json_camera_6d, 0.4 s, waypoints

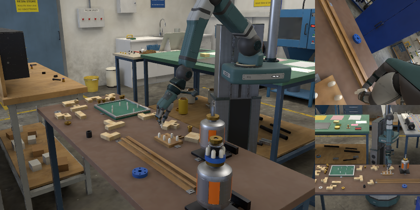R 19 72 1331, -18 88 45, -66 23 -71, 0, tips 15 37 124, 16 59 125, 7 44 63. Base. Camera 569, -2 -96 -29
{"arm": {"position": [0.019, 0.072, 1.331], "rotation": [0.731, 0.422, -0.537, -0.660, 0.234, -0.714], "gripper": 0.000, "thumb": [0.015, 0.037, 0.124], "index": [0.016, 0.059, 0.125], "middle": [0.007, 0.044, 0.063]}, "base": [0.000, 0.000, 0.000]}

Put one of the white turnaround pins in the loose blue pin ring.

{"arm": {"position": [-0.030, 0.103, 1.194], "rotation": [0.820, 0.388, -0.422, -0.535, 0.255, -0.806], "gripper": 0.000, "thumb": [0.017, 0.049, 0.120], "index": [0.018, 0.048, 0.121], "middle": [0.007, 0.044, 0.063]}, "base": [0.000, 0.000, 0.000]}
